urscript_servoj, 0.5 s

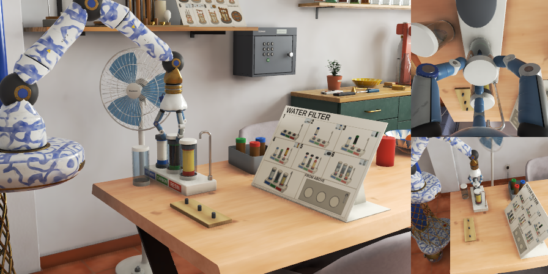R joints -34 36 -9 95 7 50 20, 497 228 165, 0 0 -100, 100 4 0, 52, tips 0 -33 146, 31 16 146, -30 16 146. Torso joints 545. Base. Camera 670 -1497 519, -4 98 -20, 100 4 0
servoj([-0.5989, 0.6227, -0.1608, 1.6595, 0.1213, 0.8748, 0.3542])
rq_move(162)
set_thumb([0.000, -0.033, 0.146])
set_index([0.031, 0.016, 0.146])
set_middle([-0.030, 0.016, 0.146])
set_torso([0.545])
set_base([0.000, 0.000, 0.0000])

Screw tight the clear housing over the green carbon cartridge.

servoj([-0.7864, 0.6569, -0.4196, 1.6591, 0.3209, 0.8955, 1.2991])
rq_move(190)
set_thumb([0.000, -0.010, 0.137])
set_index([-0.002, 0.002, 0.131])
set_middle([0.000, 0.001, 0.132])
